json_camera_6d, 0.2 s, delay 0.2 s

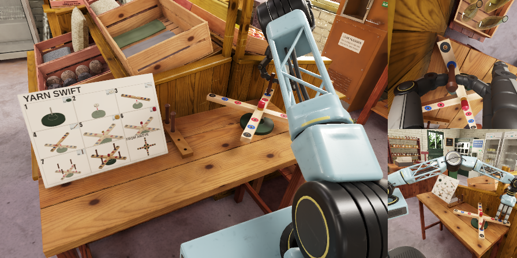R 356 -219 1227, -8 83 55, 71 43 -56, 10, tips 0 -19 156, 30 102 174, 0 14 159, -30 95 176. Base. Camera 705, 6 -78 -62
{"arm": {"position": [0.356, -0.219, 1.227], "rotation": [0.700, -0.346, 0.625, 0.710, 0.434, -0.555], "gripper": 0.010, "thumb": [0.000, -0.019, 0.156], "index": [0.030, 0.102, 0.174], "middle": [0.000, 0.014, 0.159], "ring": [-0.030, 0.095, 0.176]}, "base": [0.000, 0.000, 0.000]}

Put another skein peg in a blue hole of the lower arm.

{"arm": {"position": [0.356, -0.219, 1.228], "rotation": [0.457, -0.464, 0.759, 0.886, 0.310, -0.345], "gripper": 0.000, "thumb": [0.000, -0.009, 0.152], "index": [0.030, 0.109, 0.169], "middle": [0.000, -0.003, 0.150], "ring": [-0.030, 0.095, 0.176]}, "base": [0.000, 0.000, 0.000]}
